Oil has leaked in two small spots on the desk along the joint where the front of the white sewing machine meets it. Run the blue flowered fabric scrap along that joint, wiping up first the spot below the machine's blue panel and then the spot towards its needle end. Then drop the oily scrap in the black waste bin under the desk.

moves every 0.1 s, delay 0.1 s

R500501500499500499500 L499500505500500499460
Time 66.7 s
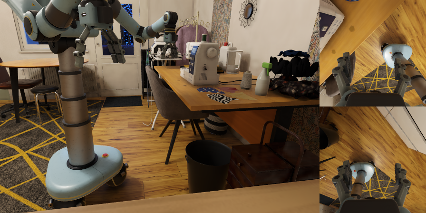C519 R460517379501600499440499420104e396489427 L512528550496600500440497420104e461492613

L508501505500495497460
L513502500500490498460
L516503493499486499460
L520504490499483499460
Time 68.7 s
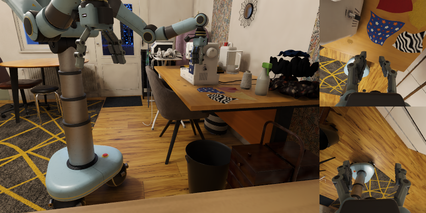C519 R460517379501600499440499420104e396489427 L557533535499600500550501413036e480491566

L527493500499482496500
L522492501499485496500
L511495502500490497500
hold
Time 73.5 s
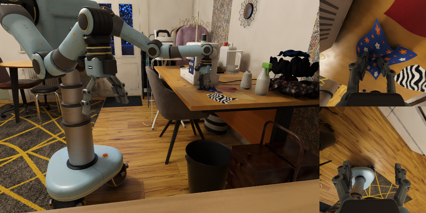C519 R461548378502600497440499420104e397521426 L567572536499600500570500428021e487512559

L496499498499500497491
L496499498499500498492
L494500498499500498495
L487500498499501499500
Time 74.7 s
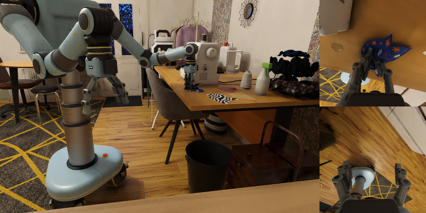C519 R461548378502600498440499420104e397521426 L545571540501600500542499409003e473530577

L488501531500518500500
L491501529500515500500
L494502524500512500500
L496501515
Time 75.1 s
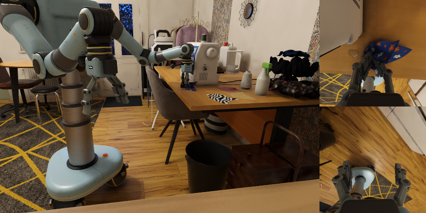C519 R461548378502600498440499420104e397521426 L541572551501600500520500402003e470529591

L498501507
L499501503500500500500
L499501502
hold
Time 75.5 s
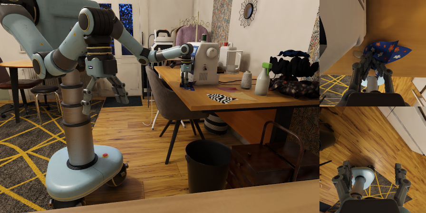C519 R461548378502600497440499420104e397521426 L541572553500600500516500401003e469527594

hold
hold
hold
L497502511
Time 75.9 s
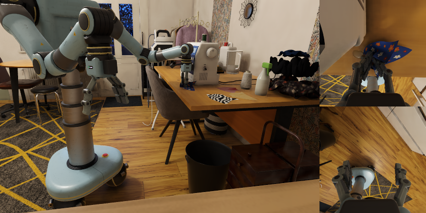C519 R461548378502600497440499420104e397521426 L540572553500600500516500401003e469527594

L496503519
L496503520
L497503514
L498503509
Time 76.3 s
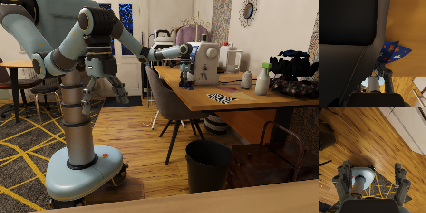C519 R461548378502600497440499420104e397521426 L540572557500600500515500401003e468525599

L498503509
L498503510
L497503510
L497503509
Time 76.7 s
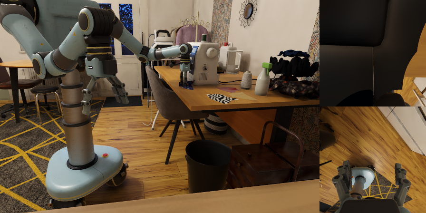C519 R461548378502600497440499420104e397521426 L540572559500600500515500401003e468524601

L497503509
L498503509
L498503510
L498503509
